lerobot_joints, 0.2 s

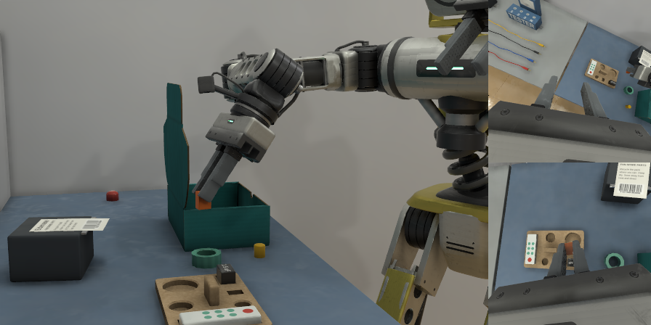R joints 85 21 -84 83 -130 86 78, 605 -99 152, 56 -16 -81, -27 -96 0, 13. L joints 90 61 -57 115 -104 84 37, 499 236 337, 68 -18 -71, -26 -97 0, 44. Torso joints 377. Base. Camera 1134 563 329, -67 -73 -16, -74 68 0
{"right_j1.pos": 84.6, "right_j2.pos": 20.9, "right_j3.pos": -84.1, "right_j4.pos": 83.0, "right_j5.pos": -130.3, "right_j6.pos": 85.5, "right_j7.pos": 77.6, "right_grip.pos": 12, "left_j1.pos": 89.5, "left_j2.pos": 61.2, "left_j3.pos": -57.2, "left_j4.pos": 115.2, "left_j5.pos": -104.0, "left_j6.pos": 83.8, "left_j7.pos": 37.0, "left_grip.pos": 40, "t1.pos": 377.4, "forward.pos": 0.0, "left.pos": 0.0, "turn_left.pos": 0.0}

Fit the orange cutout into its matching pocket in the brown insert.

{"right_j1.pos": 82.5, "right_j2.pos": 17.3, "right_j3.pos": -85.5, "right_j4.pos": 81.7, "right_j5.pos": -132.8, "right_j6.pos": 86.6, "right_j7.pos": 82.9, "right_grip.pos": 0, "left_j1.pos": 89.5, "left_j2.pos": 61.2, "left_j3.pos": -57.2, "left_j4.pos": 115.2, "left_j5.pos": -104.0, "left_j6.pos": 83.8, "left_j7.pos": 37.0, "left_grip.pos": 40, "t1.pos": 377.3, "forward.pos": 0.1, "left.pos": -0.1, "turn_left.pos": 0.0}
